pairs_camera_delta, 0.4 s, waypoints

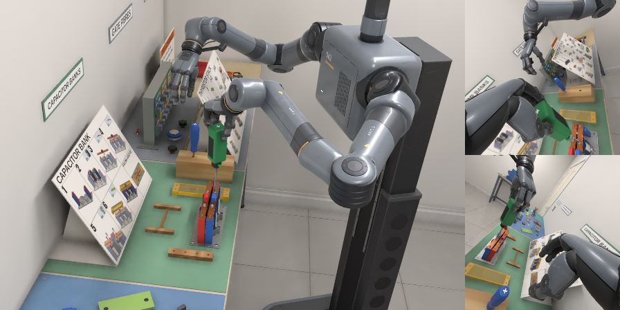R -148 -186 1731, -12 93 34, -32 28 -90, 59, tips 17 9 124, 27 84 125, 6 84 125, -13 40 66. L -38 -67 1538, -14 77 62, 54 59 -60, 36, tips 16 -20 124, 26 -72 125, 6 -73 125, -13 -42 56. Base. Camera 1056, 6 -85 -52

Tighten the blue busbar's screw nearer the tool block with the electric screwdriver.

R: position x=+0 y=+0 z=+0 rotation rx=-0.1 ry=-0.4 rz=-0.4 grip=+1 thumb thumb_x=+0 thumb_y=-1 thumb_z=+0 index index_x=+0 index_y=+0 index_z=+0 middle middle_x=+0 middle_y=+0 middle_z=+0 ring ring_x=+0 ring_y=+0 ring_z=+0 | L: position x=+0 y=+4 z=+2 rotation rx=+0.3 ry=-0.3 rz=+0.5 grip=-15 thumb thumb_x=+5 thumb_y=-43 thumb_z=-18 index index_x=-2 index_y=+24 index_z=-7 middle middle_x=+0 middle_y=+23 middle_z=-9 ring ring_x=+0 ring_y=+0 ring_z=+0 | base forward=+0 left=+0 turn_left=+0.0
